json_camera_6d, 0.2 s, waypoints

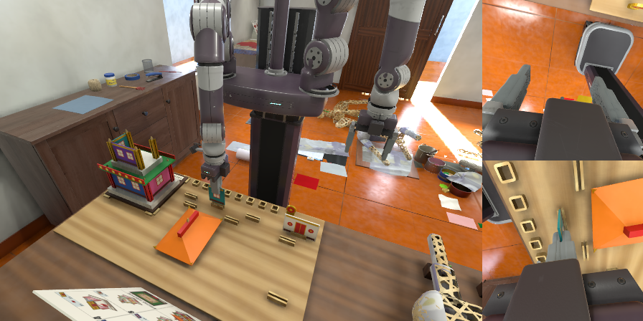R -84 99 822, -1 82 57, -42 52 -75, 2. L 384 -28 742, -1 82 57, -91 -24 34, 94. Base. Camera 1384, 1 -82 -58
{"right": {"position": [-0.084, 0.099, 0.822], "rotation": [0.907, 0.249, -0.339, -0.420, 0.517, -0.746], "gripper": 0.002}, "left": {"position": [0.384, -0.028, 0.742], "rotation": [-0.415, 0.517, -0.749, -0.910, -0.241, 0.338], "gripper": 0.094}, "base": [0.000, 0.000, 0.000]}

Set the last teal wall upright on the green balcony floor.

{"right": {"position": [-0.105, 0.056, 0.799], "rotation": [0.835, 0.324, -0.444, -0.550, 0.475, -0.687], "gripper": 0.000}, "left": {"position": [0.384, -0.029, 0.742], "rotation": [-0.415, 0.516, -0.749, -0.910, -0.239, 0.339], "gripper": 0.094}, "base": [0.000, 0.000, 0.000]}
